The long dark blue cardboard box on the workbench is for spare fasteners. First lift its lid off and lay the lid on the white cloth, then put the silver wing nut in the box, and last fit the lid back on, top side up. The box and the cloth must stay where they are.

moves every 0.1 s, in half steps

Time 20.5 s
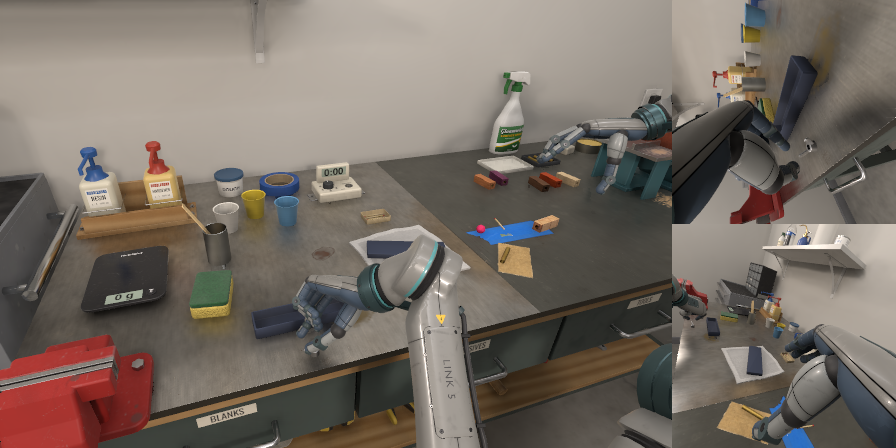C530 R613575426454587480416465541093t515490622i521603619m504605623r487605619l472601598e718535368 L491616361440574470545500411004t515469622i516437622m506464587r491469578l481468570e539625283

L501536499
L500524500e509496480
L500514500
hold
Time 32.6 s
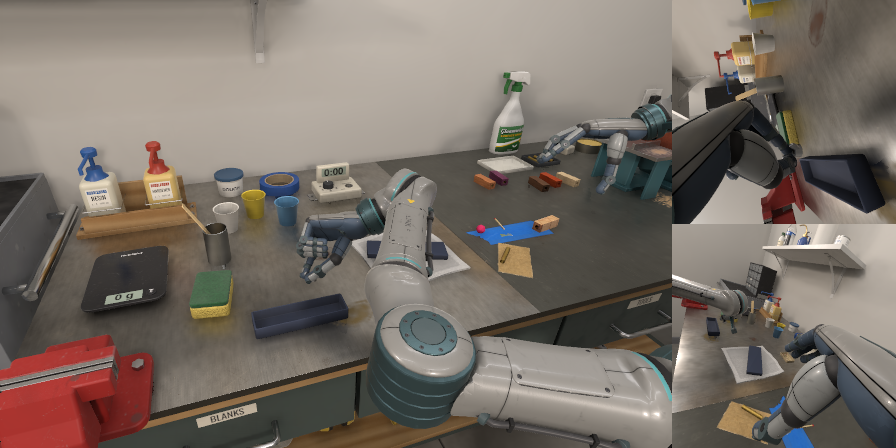C530 R613575426454587480416465541093t515490622i521603619m504605623r487605619l472601598e718535368 L489609393449562440576499435000t515461621i517447620m506468573r492471567l483470559e521579317

L501516524500494503500
L500510508
hold
hold
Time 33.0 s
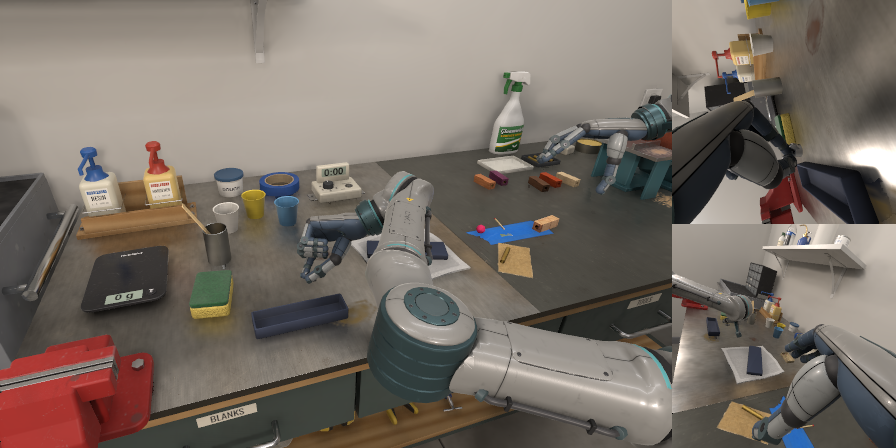C530 R613575426454587480416465541093t515490622i521603619m504605623r487605619l472601598e718535368 L489611395450561439577500437000t515461621i517447620m506468573r492471566l483470559e521576322

L500498497
L495500483
L491500464
L486500450501500499500
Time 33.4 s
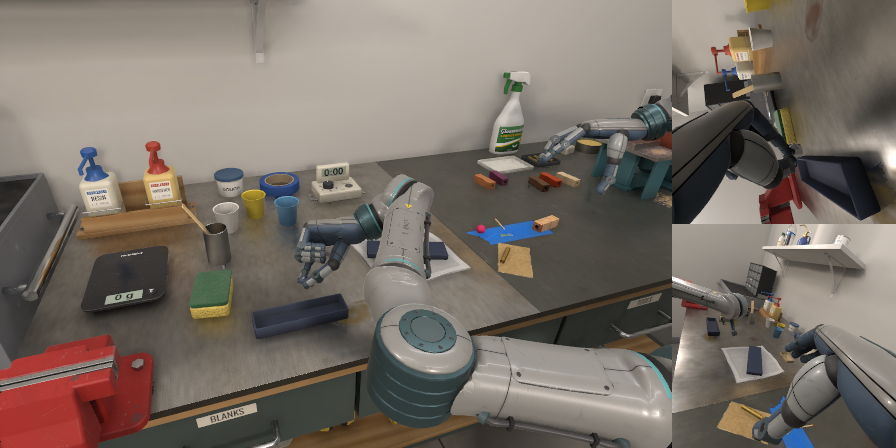C530 R613575426454587480416465541093t515490622i521603619m504605623r487605619l472601598e718535368 L488611390450562439577500436000t515461621i517447620m506468573r492471566l483470559e521579318

L484500446
L487500452
L491500462
L493500479
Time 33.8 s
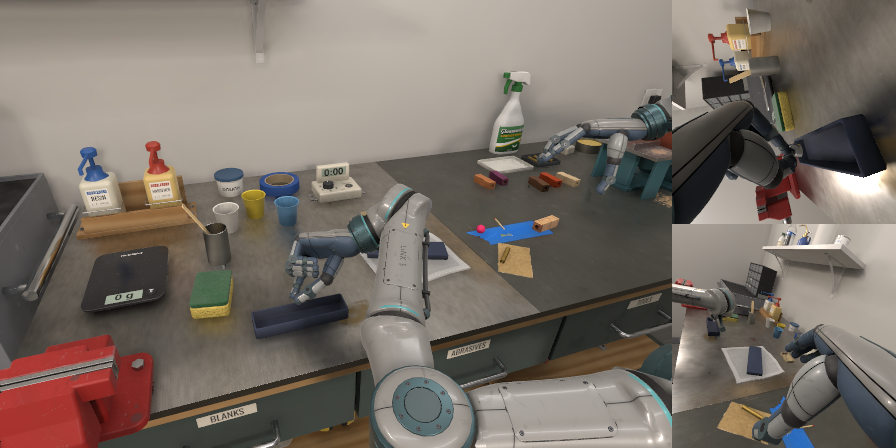C530 R613575426454587480416465541093t515490622i521603619m504605623r487605619l472601598e718535368 L485611380450562440577500436000t515461621i517447620m506468573r492471566l483470559e520590308

hold
L500500500
hold
L501502501
L501520501499500501500
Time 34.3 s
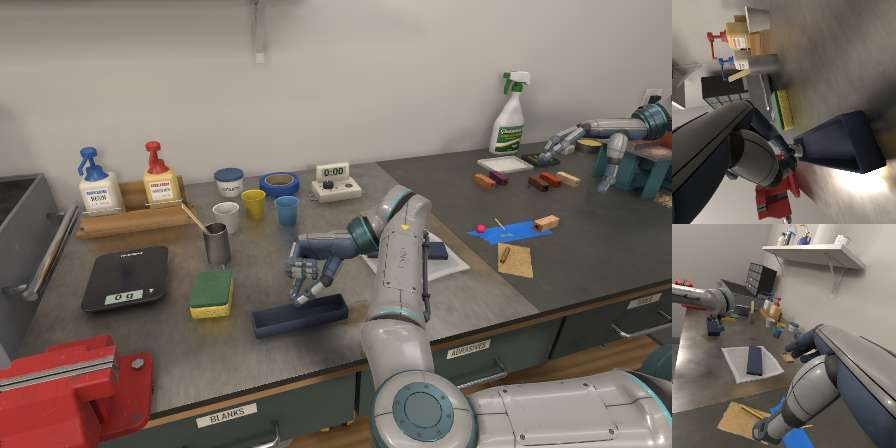C530 R613575426454587480416465541093t515490622i521603619m504605623r487605619l472601598e718535368 L485611380450562440577500436000t515461621i517447620m506468573r492471566l483470559e520591307

L503538503
L501538501
L501526501t501494498i500504499r500500498
L501516499t500498500i500501500r500500499l500500501
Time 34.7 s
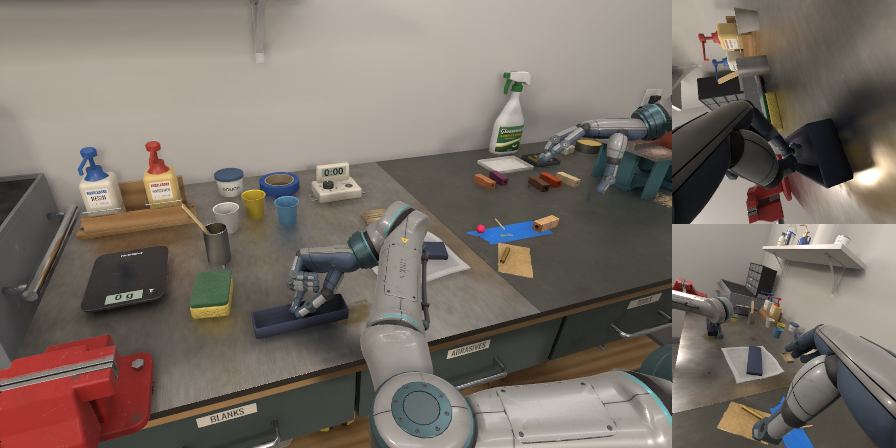C530 R613575426454587480416465541093t515490622i521603619m504605623r487605619l472601598e718535368 L486618380450561439577500436000t515461621i517447620m506468573r492471566l483470559e520591307

Lt500501500i500499500r499500500l499500500
L500500500t500504500i500497501r499500500l501500500
Lr500499500l501500500
Lr501500500l501500500
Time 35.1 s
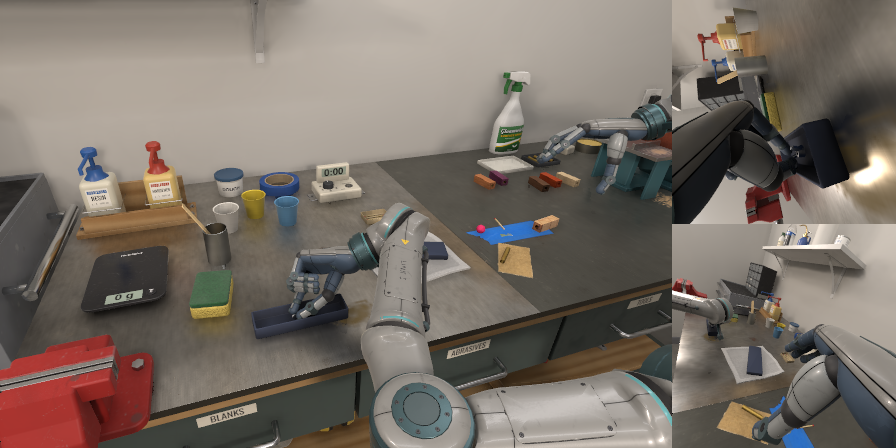C530 R613575426454587480416465541093t515490622i521603619m504605623r487605619l472601598e718535368 L486618380450561439577500436000t515464621i517444621m506468573r492471567l483470558e520592307

Lt500502500
Lt500502500i500499500
Lt500502500i500499500
Lt500503500i500498500
hold
Lt500503501
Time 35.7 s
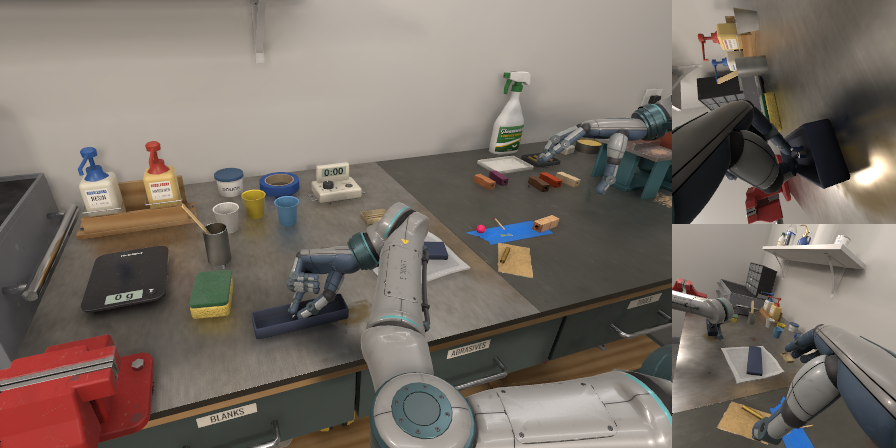C530 R613575426454587480416465541093t515490622i521603619m504605623r487605619l472601598e718535368 L486618380450562439577500436000t515465621i517444621m506468573r492471567l483470558e520592307

hold
Lt500500501i498491502m500496514r499498511l499498512
Lt500495499i499495501m500497510r499498508l500499510
L500498500i499497501m500499505r499499502l500499505
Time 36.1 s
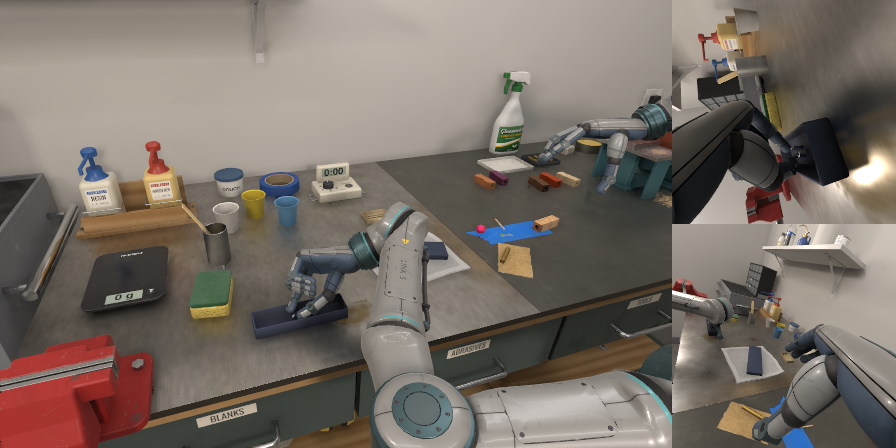C530 R613575426454587480416465541093t515490622i521603619m504605623r487605619l472601598e718535368 L486618380450562439577500436000t516463621i516439622m507465583r492470575l482469567e520592307

L500486500t500496500i500501500m500501497l501500498
L501468501500502500500m500501496r500501496
L512450510500510500500t500498500i500502500r500500496
L528442523500516497500t500497500i500502500r500500498
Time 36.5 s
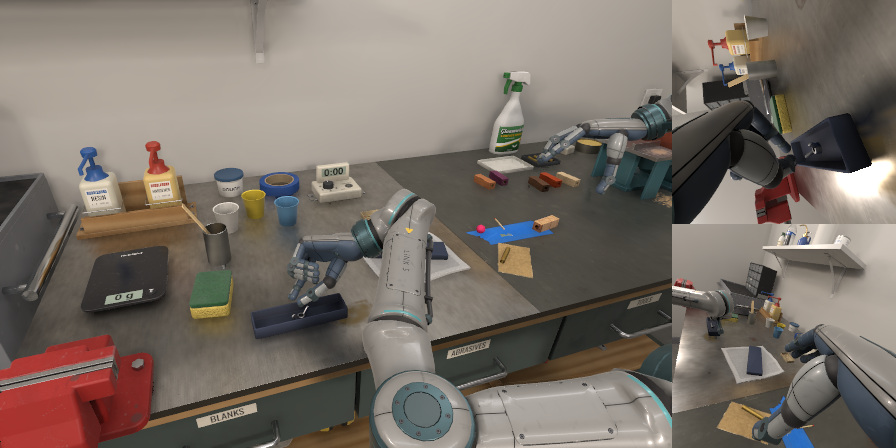C530 R613575426454587480416465541093t515490622i521603619m504605623r487605619l472601598e718535368 L487610382447562442574500433000t516460621i516440622m507466579r492470572l483469564e520591307

L550450541502524496500t499506501i499495501m500500501r500500499l500500502
L569468558502532496500t499522503i499481502m500499505r500499503
L579484568502536496500t499532502i499473501m500498507r500500505
L579494568502536496500t500529501i500477500m500498506l500499502
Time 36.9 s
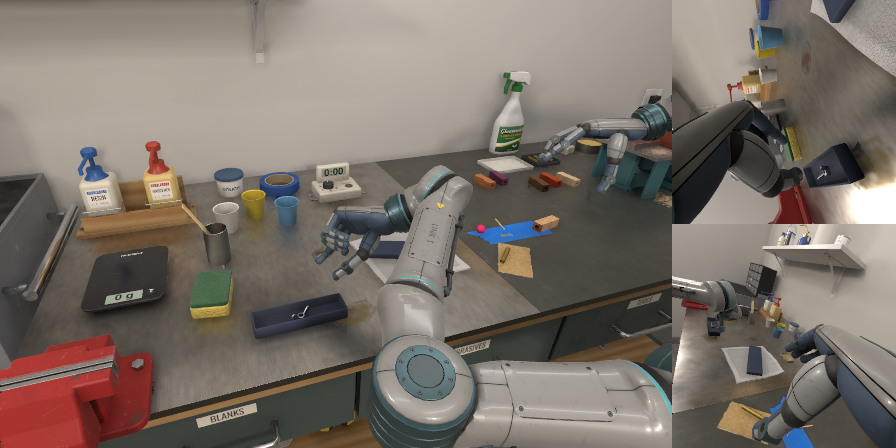C530 R613575426454587480416465541093t515490622i521603619m504605623r487605619l472601598e718535368 L502604395437564456556499417025t515482624i515420623m507465584r492470575l482469566e520584312

L580498570502536496500t500517499i500487499r499499503l500499502
L579498568502536496500t500506498r499499502l500499505
L580498570503536494500t500501499l500499504
L580498570503536494500
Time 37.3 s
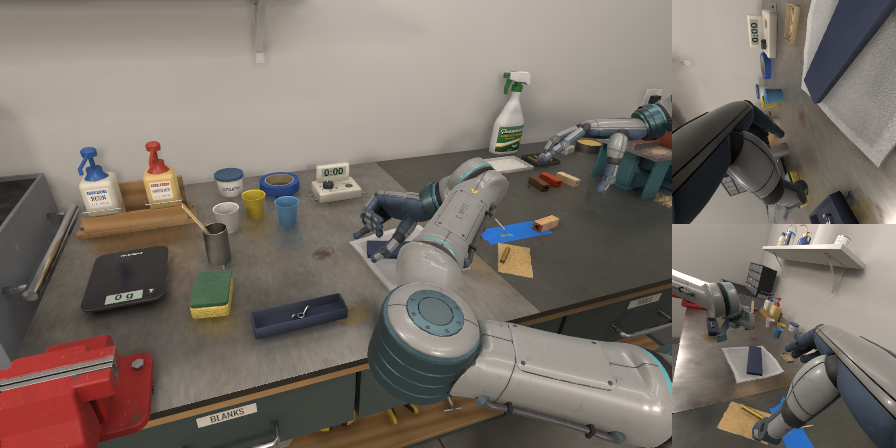C530 R613575426454587480416465541093t515490622i521603619m504605623r487605619l472601598e718535368 L519604410430566475532498405039t515493622i515412622m507464586r491469578l482468569e521574320

L579498568503536494500
L578498567503536494500
L573500565503534494500
L568504560502530496500
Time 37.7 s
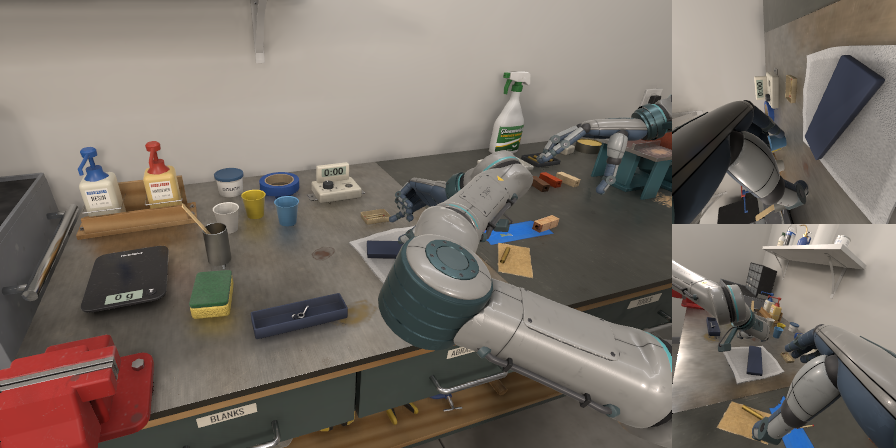C530 R613575426454587480416465541093t515490622i521603619m504605623r487605619l472601598e718535368 L536604425428569494508499400040t515493622i515412622m507464586r491469579l482468570e525566329

L550512544502524496500
L529520528503516497500
L510516513503508497500
hold
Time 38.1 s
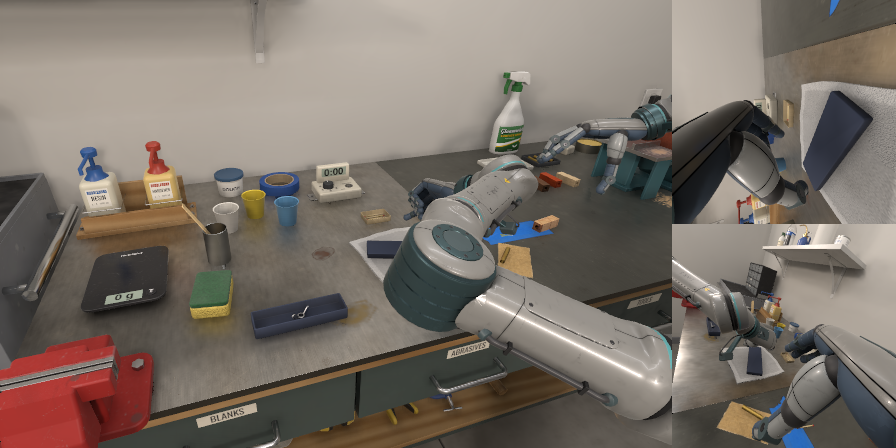C530 R613575426454587480416465541093t515490622i521603619m504605623r487605619l472601598e718535368 L541607431429570501498500400040t515493622i515412622m507464586r491469579l482468570e527564333

L500500500
hold
L500502500
L496524501
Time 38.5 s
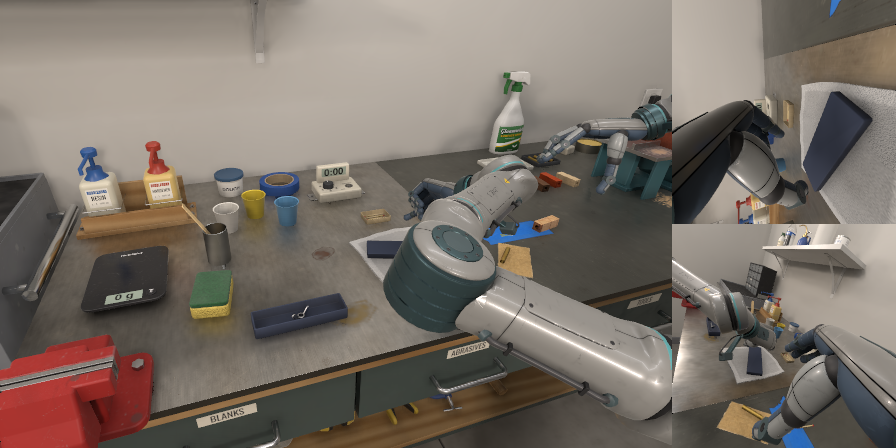C530 R613575426454587480416465541093t515490622i521603619m504605623r487605619l472601598e718535368 L541607431429570502498500400040t515493622i515412622m507464586r491469579l482468570e527564333

L494546503
L497554503
L499552501501502501500
L500538500e498518507
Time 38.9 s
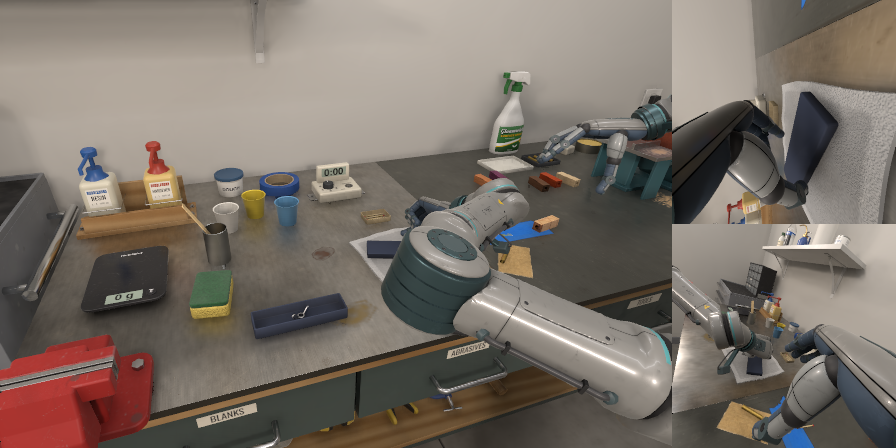C530 R613575426454587480416465541093t515490622i521603619m504605623r487605619l472601598e718535368 L541618431428570502497500400040t515493622i515412622m507464586r491469579l482468570e527566334

L500526500
L500512500
L500504500
hold
Lt500495500i500505501
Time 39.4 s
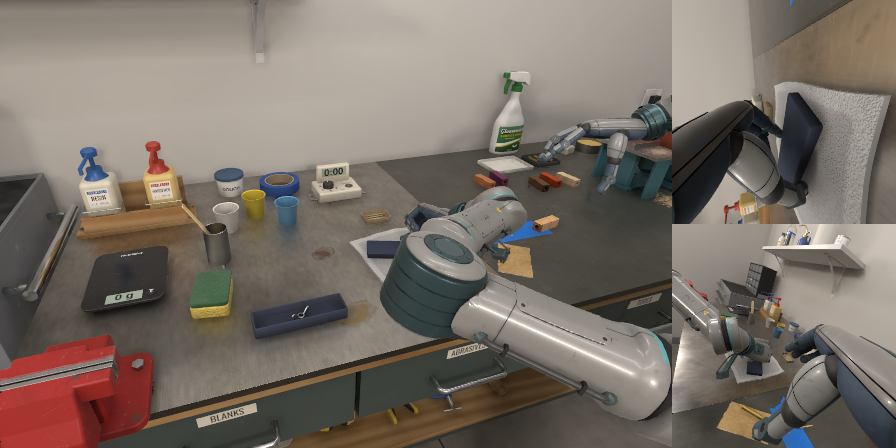C530 R613575426454587480416465541093t515490622i521603619m504605623r487605619l472601598e718535368 L541621431428570502497500400040t515493622i515412622m507464586r491469579l482468570e526568335

hold
Li500506501
Li500505500
hold
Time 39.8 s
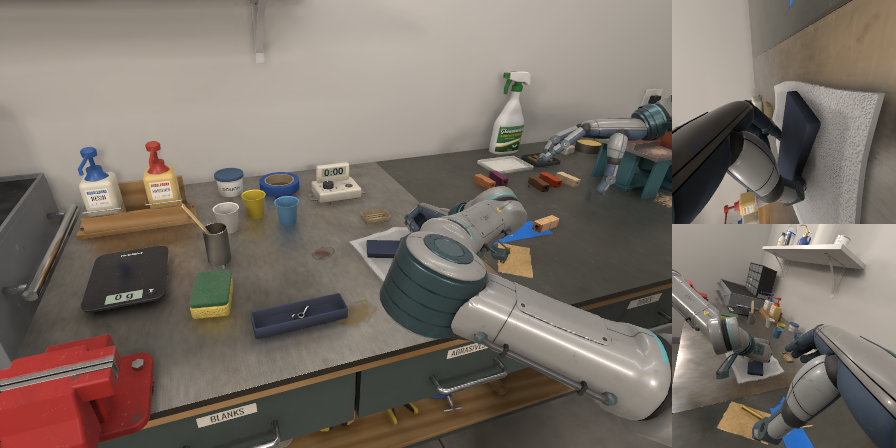C530 R613575426454587480416465541093t515490622i521603619m504605623r487605619l472601598e718535368 L541621431428570502497500400032t515488622i515419623m507464586r491469579l482468570e526568334

hold
Lt500498500i499505500
Lt500497500i499506500
Li500505500
Lt501496499
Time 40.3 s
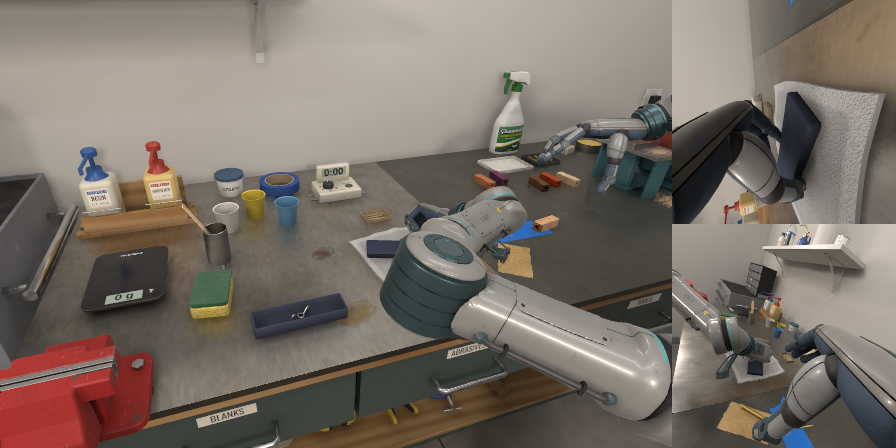C530 R613575426454587480416465541093t515490622i521603619m504605623r487605619l472601598e718535368 L541621431428570502497500400029t514488622i515423623m507464586r491469579l482468570e526568334

Lt501490498i501510499m500501497r501501496l501500498
Lt501489498i501511499m500502496l501501496
Lm500502496l502501496
Lm500502496r500501496l501501496
Lm500502496r500501496l501501496
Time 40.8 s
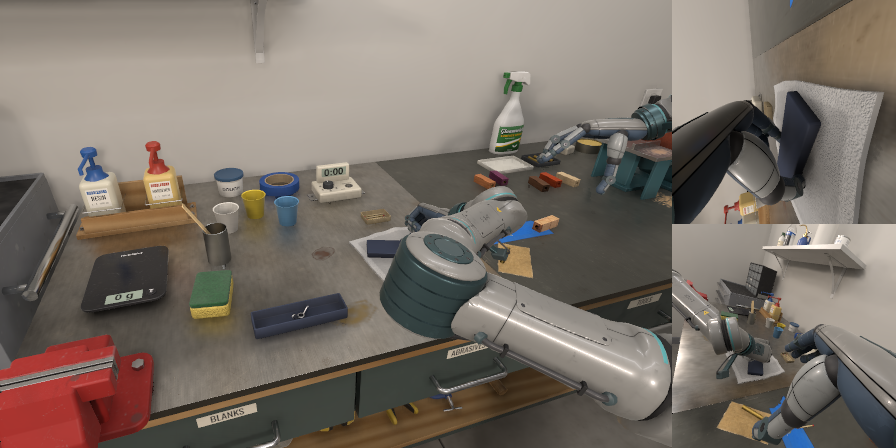C530 R613575426454587480416465541093t515490622i521603619m504605623r487605619l472601598e718535368 L541621431428570502497500400026t515486622i515423623m507466581r492470574l483469565e526568334

Lm500501496r500501496l501501496
Lt501490499m500501496r500501496l501500496
L500492500m500501496r500501496l501500497
L500476500500498500500m500501496r500501496l500500497
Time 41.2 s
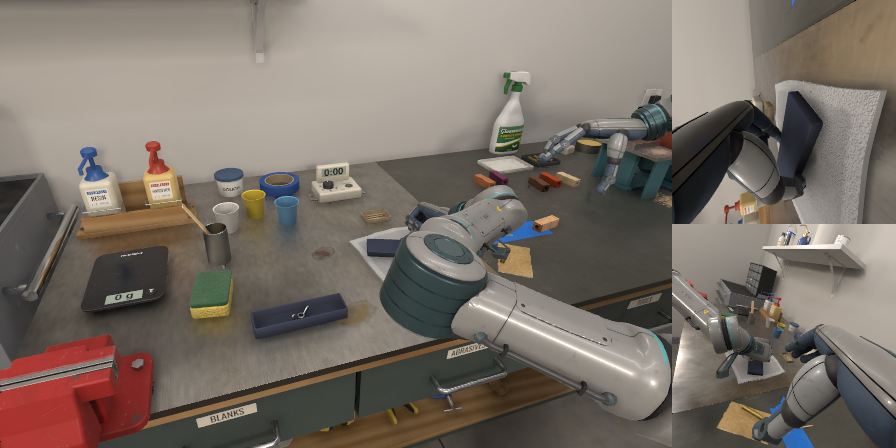C530 R613575426454587480416465541093t515490622i521603619m504605623r487605619l472601598e718535368 L541619431428570502497500400025t515486622i515423623m507468577r492471570l484470560e526568334

L496456498500496500500i501511499m500501496r500501496
L490436493500494500500
L472438474500490500500m500500497r500500496l500499499
L447454451500486500500
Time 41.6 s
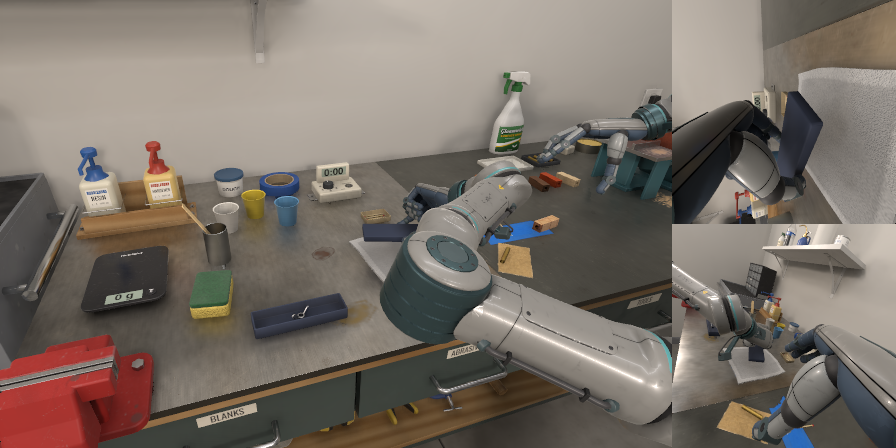C530 R613575426454587480416465541093t515490622i521603619m504605623r487605619l472601598e718535368 L537607427428570498503501400025t515486622i515424623m507468573r492472566l484469557e526566331

L427478435500486500500
L420494430499486501500m500499498r500500497
L420502427500486503500
L422502428500486503500
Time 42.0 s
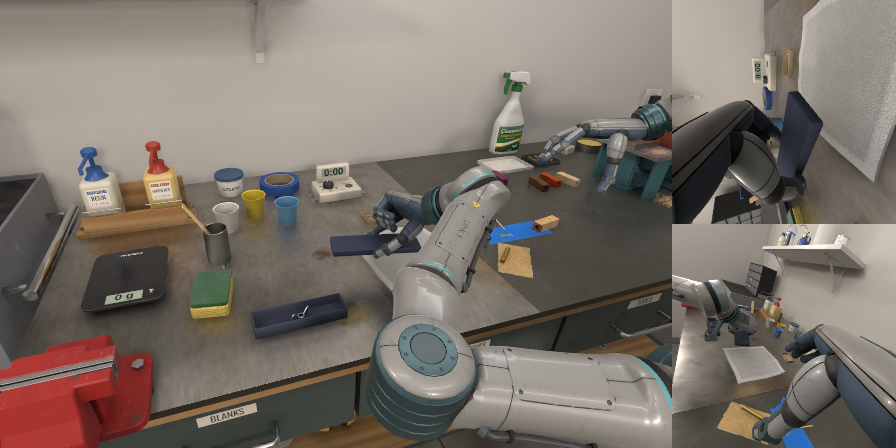C530 R613575426454587480416465541093t515490622i521603619m504605623r487605619l472601598e718535368 L519606412429569492512501401026t515486622i515424623m507467570r492472565l483469557e520580315

L422502428500486500500
L420502427500484500500
L420502427499484501500e514572442
L421500429500486503500
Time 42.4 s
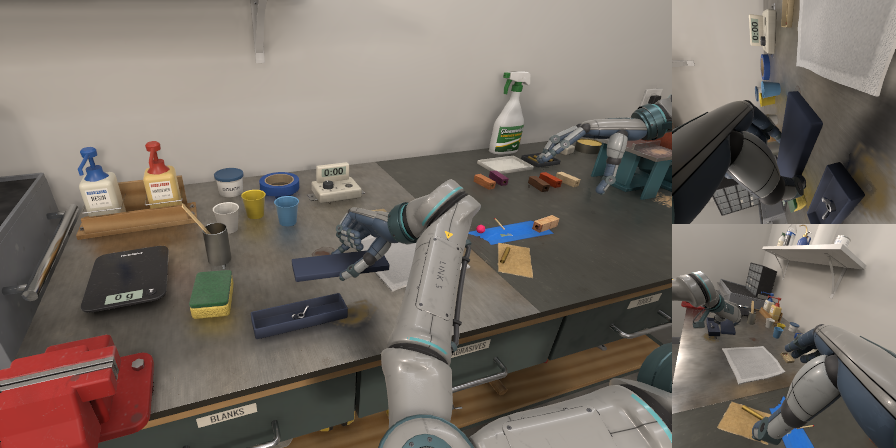C530 R613575426454587480416465541093t515490622i521603619m504605623r487605619l472601598e718535368 L502606396430570485523501403026t515486622i515424623m507467570r492472564l483469557e522599302

L425504430499486501500
L429506435499486501500
L440514446499488501500
L463522467
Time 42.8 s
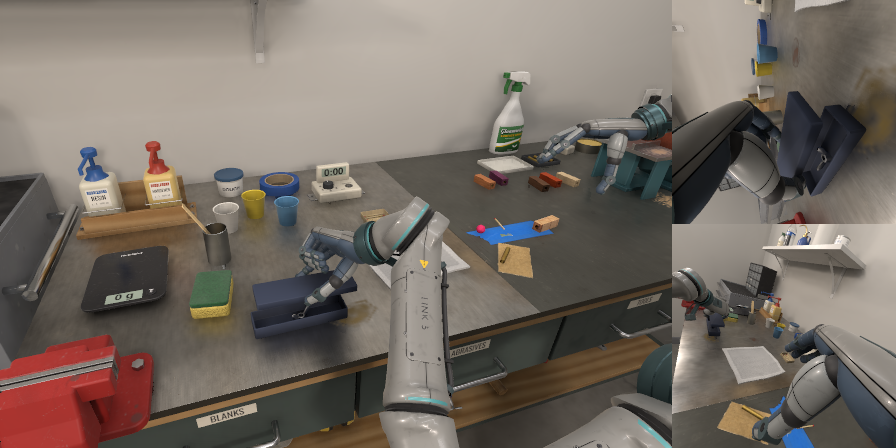C530 R613575426454587480416465541093t515490622i521603619m504605623r487605619l472601598e718535368 L488609383431569478531501405026t515486622i515424623m507467570r492472564l483469557e527610293

L481522483500496500500
hold
hold
L501500501
hold
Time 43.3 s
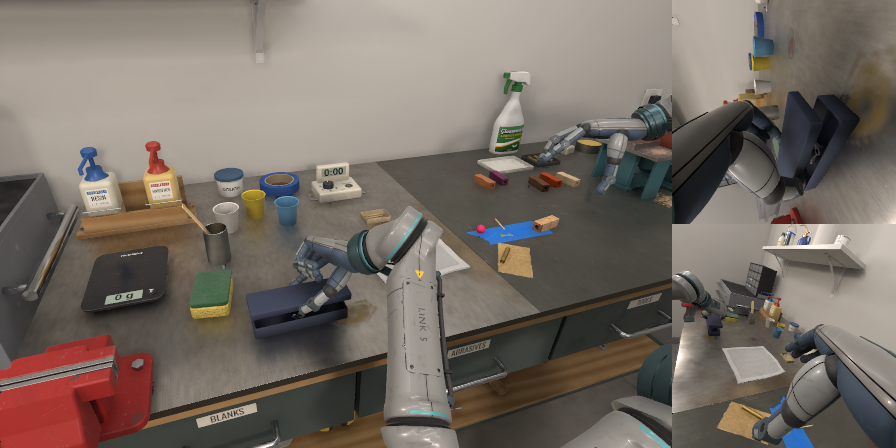C530 R613575426454587480416465541093t515490622i521603619m504605623r487605619l472601598e718535368 L487611381431569478532501405026t515486622i515424623m507467570r492472564l483469557e528612291

L500502500504500502500
L499504496508502500500
L499506493516502499500
L497506491521502499500
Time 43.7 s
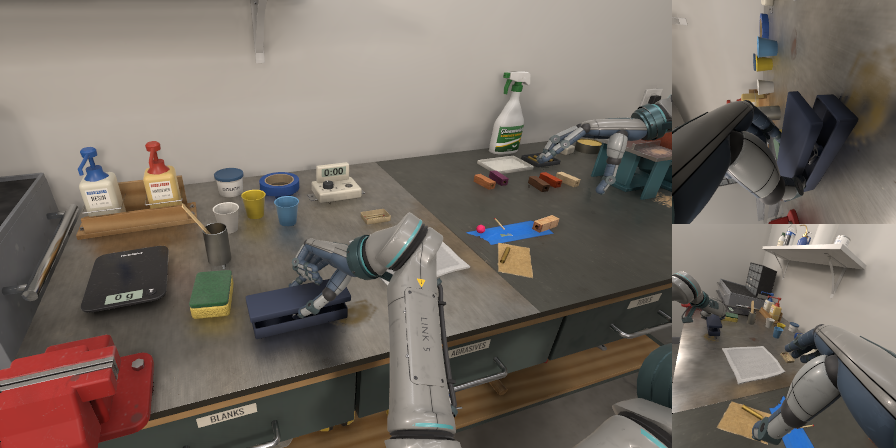C530 R613575426454587480416465541093t515490622i521603619m504605623r487605619l472601598e718535368 L487611381431570483532507405026t515486622i515424623m507467570r492472564l483469557e530615288

L497508491520502500500e527538479
L497508491517500500500
L499508496513500499500
L500510497
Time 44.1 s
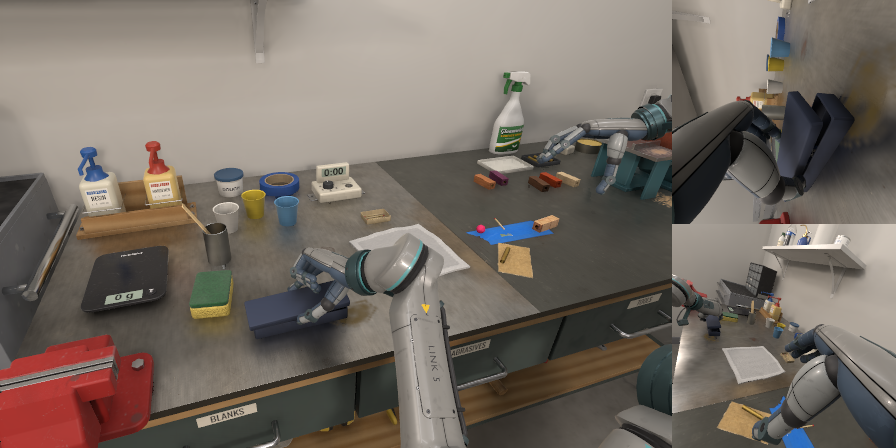C530 R613575426454587480416465541093t515490622i521603619m504605623r487605619l472601598e718535368 L486613380431572492531519407026t515486622i515424623m507467570r492472564l483469557e535621284

L501512499
L501512501
L501508501
L504504502
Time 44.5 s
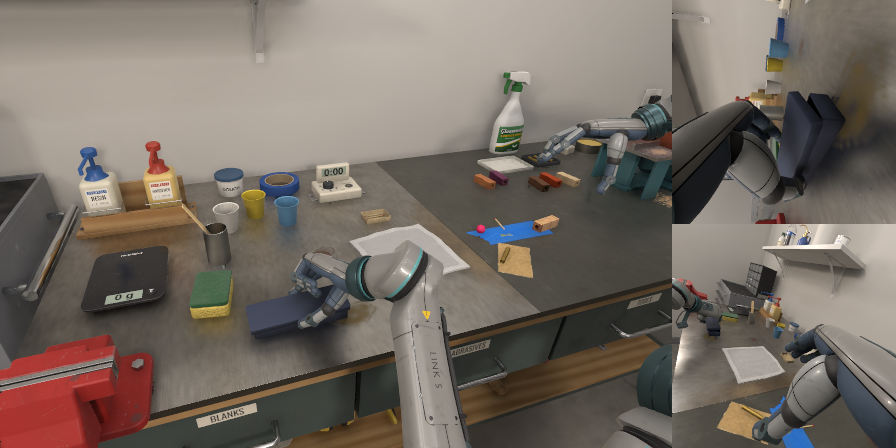C530 R613575426454587480416465541093t515490622i521603619m504605623r487605619l472601598e718535368 L487615380431572492531520407026t515486622i515424623m507467570r492472564l483469557e536622283

L508502503499500501500
L507504502497500506500
L503506503498500507500
L500506503498500507500
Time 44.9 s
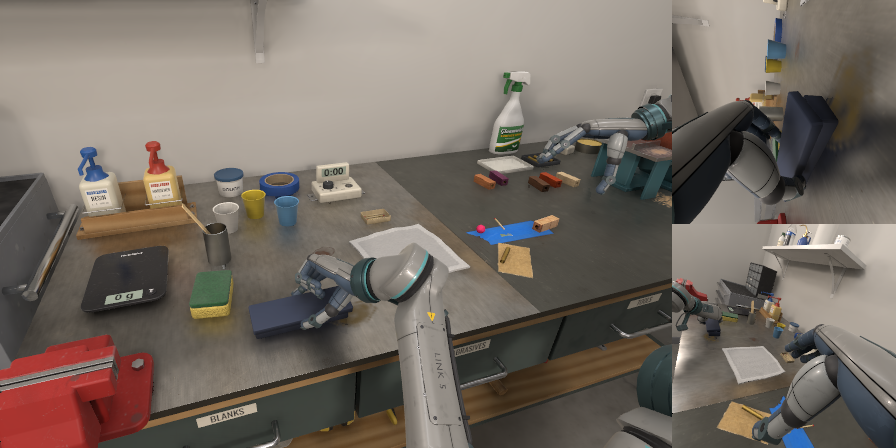C530 R613575426454587480416465541093t515490622i521603619m504605623r487605619l472601598e718535368 L488616380429570492531520407026t515486622i515424623m507467570r492472564l483469557e536622283

L500504506
L498502507
L498502507494500500500
L498502507486500497500
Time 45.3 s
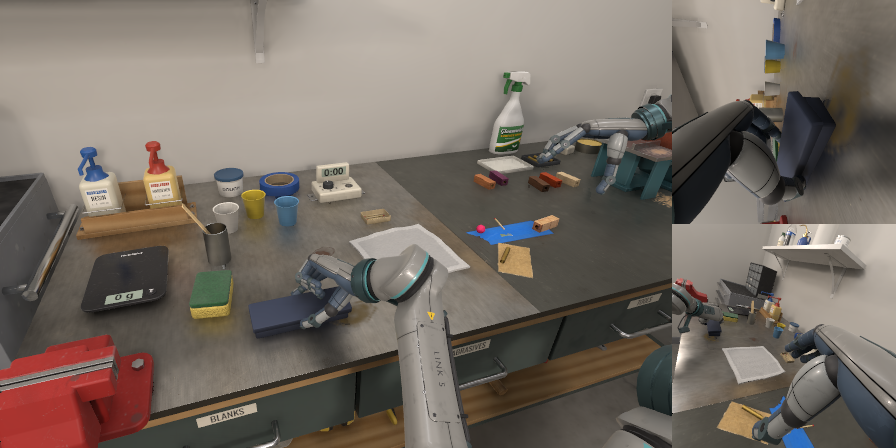C530 R613575426454587480416465541093t515490622i521603619m504605623r487605619l472601598e718535368 L487617381428569490530518406026t515486622i515424623m507467570r492472564l483469557e535620284

L497506506479500492500
L497508506475500491500
L498508504480500494500
hold
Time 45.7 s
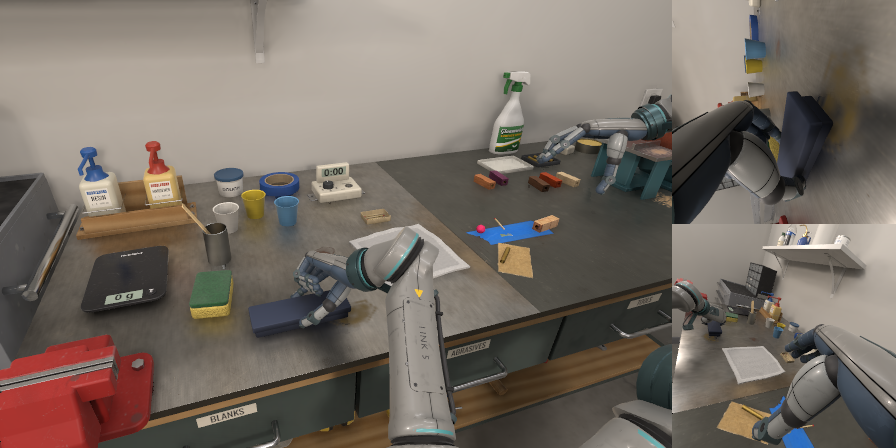C530 R613575426454587480416465541093t515490622i521603619m504605623r487605619l472601598e718535368 L487618382431570479531502405026t515486622i515424623m507467570r492472564l483469557e530615288

L500500500497500500500
hold
hold
Lt500495499i500505500r500500499
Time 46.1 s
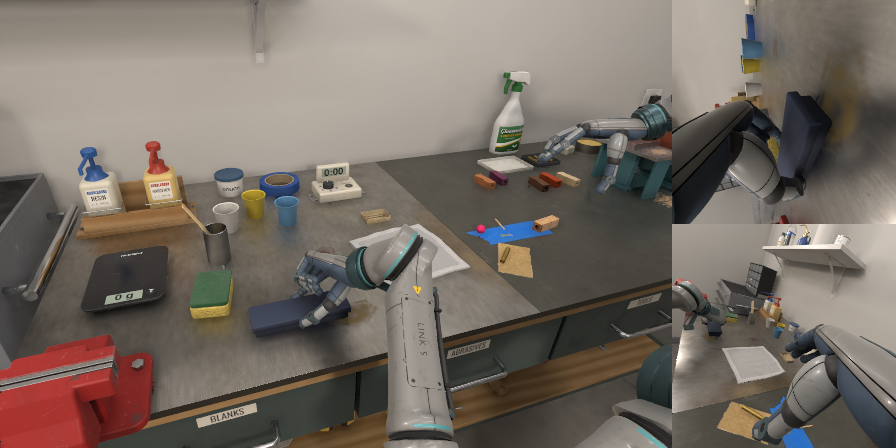C530 R613575426454587480416465541093t515490622i521603619m504605623r487605619l472601598e718535368 L487618382432570478531500405026t515487622i515424623m507467570r492472564l483469557e530614289

L500502500t500499500i500499500r500501500l500500499
Lt500502500i500498500r499500500l500500499
Lt500505500i500497500r500500499l500500501
Lt500510499i500489499m500500504r500500503l500501504
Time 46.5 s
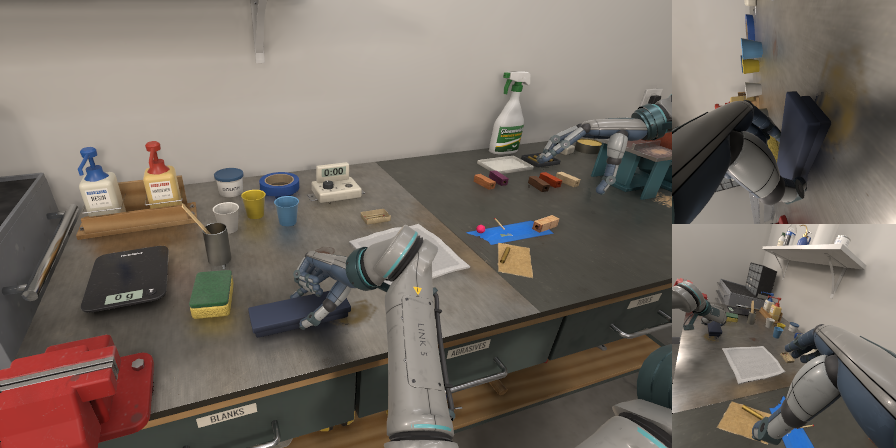C530 R613575426454587480416465541093t515490622i521603619m504605623r487605619l472601598e718535368 L487619382432570478531501405031t515490622i515420623m507467570r492472565l483469556e530614289

Lt500521499i501478496m500499510r500499506l500500505
Lt500519500i501478496m500498511l500500509
Lm500498510r499497507l500500505
Lm499497507r499498506l500500506
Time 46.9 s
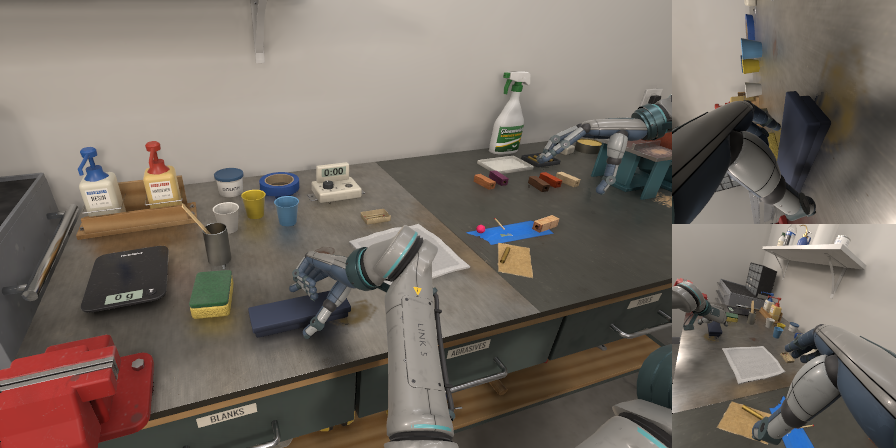C530 R613575426454587480416465541093t515490622i521603619m504605623r487605619l472601598e718535368 L487619382431570478531501405064t515510622i516397619m507466582r492470573l483469564e530614289

Lt500501500m499498505r499498505l500498507
hold
Lr500499502
L500490500m500500501l500499502
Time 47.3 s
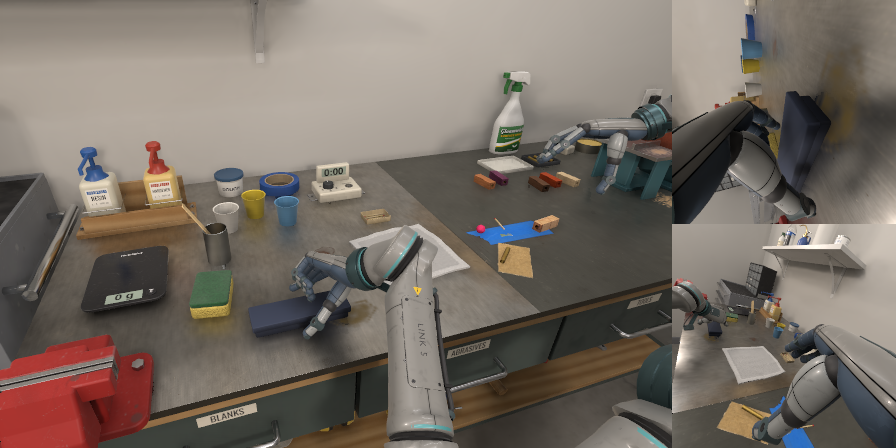C530 R613575426454587480416465541093t515490622i521603619m504605623r487605619l472601598e718535368 L487619382432570478531500405065t515511622i516396618m506464586r491468578l482468569e530614289

L500476500
L503458500e493494515
L506440497l500500501e490490521
L510432493
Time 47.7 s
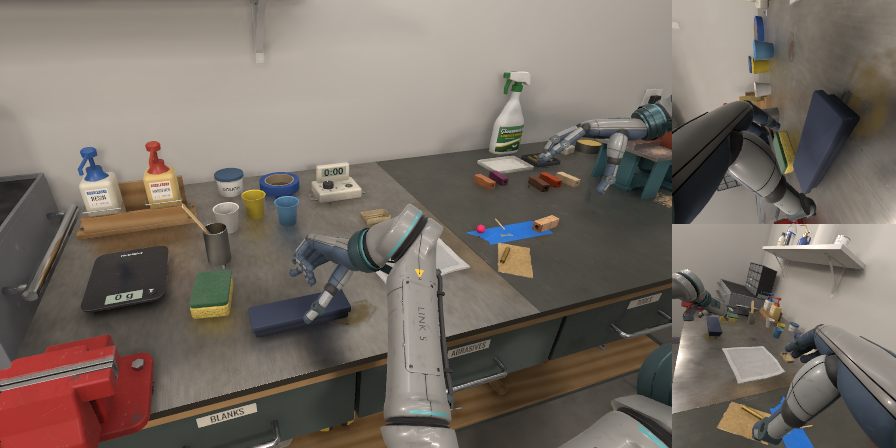C530 R613575426454587480416465541093t515490622i521603619m504605623r487605619l472601598e718535368 L488608382431570479530501405065t515510622i516396618m506464587r491468578l482468570e528613291

L514434489
L517442489
L517456489
L512474492
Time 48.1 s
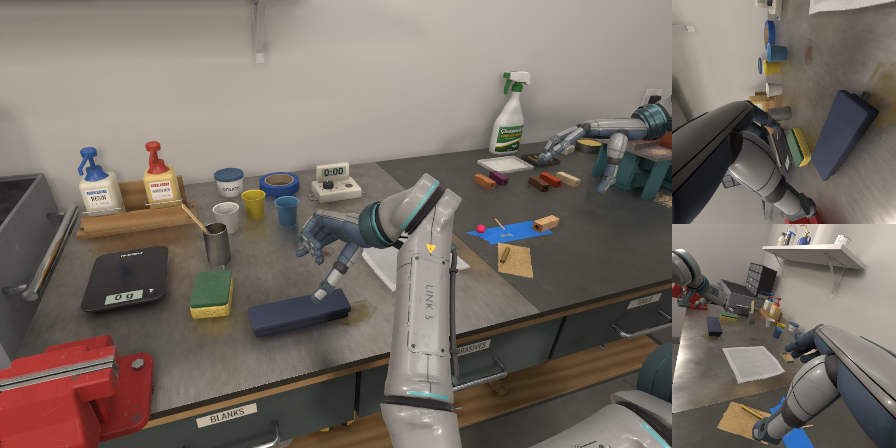C530 R613575426454587480416465541093t515490622i521603619m504605623r487605619l472601598e718535368 L491597379431569479530501405065t515510622i516396618m506464587r491468578l482468570e526609294

hold
L500498500
hold
hold
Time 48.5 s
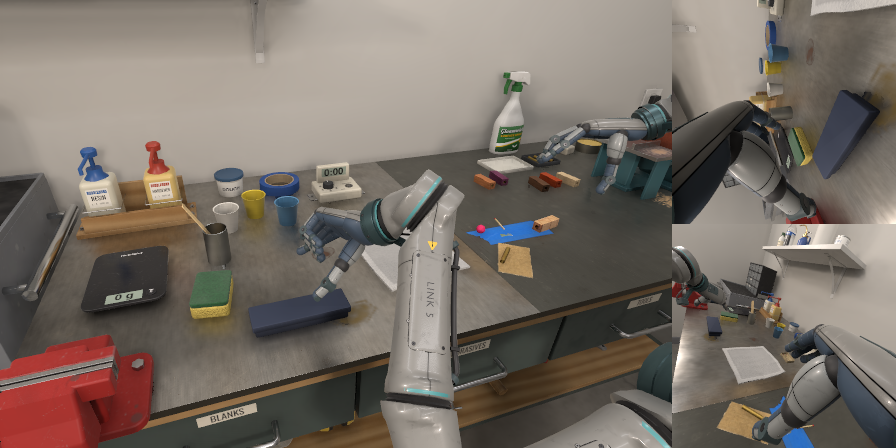C530 R613575426454587480416465541093t515490622i521603619m504605623r487605619l472601598e718535368 L491596379431570479530501405065t515510622i516396618m506464587r491468578l482468570e526609294

hold
hold
hold
hold
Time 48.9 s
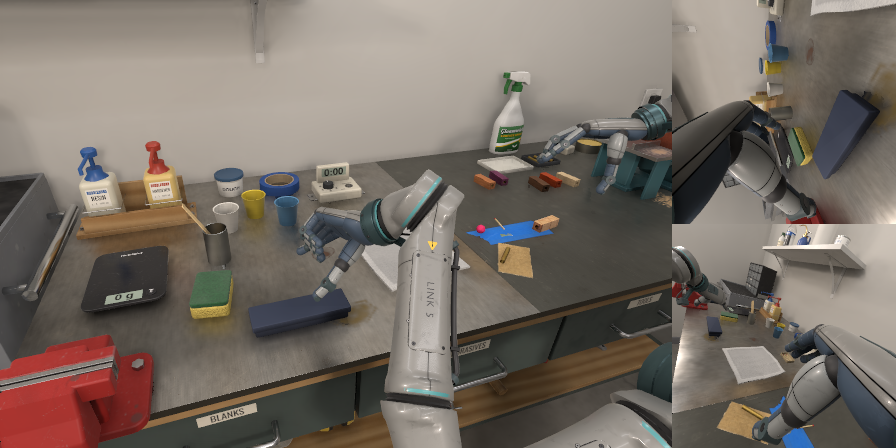C530 R613575426454587480416465541093t515490622i521603619m504605623r487605619l472601598e718535368 L491597379431570478530500405065t515510622i516396618m506464587r491468578l482468570e526609294

done
